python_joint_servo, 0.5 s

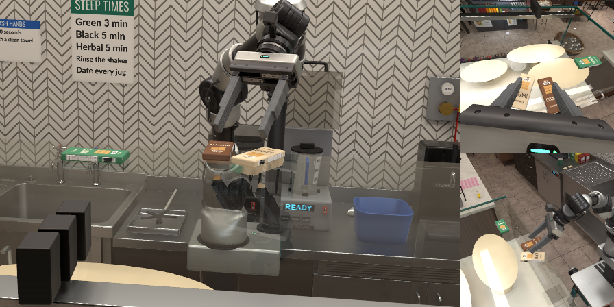R joints 10 26 56 46 120 -85 47, 650 71 1566, 68 -27 -68, -38 -93 -1, 80. Torso joints 325. Camera 1750 127 1776, -97 -7 -23, -8 100 4
arm.servo_j([0.173, 0.461, 0.974, 0.807, 2.089, -1.477, 0.826])
arm.gripper.move(0.080)
torso.move(0.325)

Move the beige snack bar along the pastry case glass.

arm.servo_j([-0.062, 0.534, 0.911, 0.661, 1.975, -1.620, 0.895])
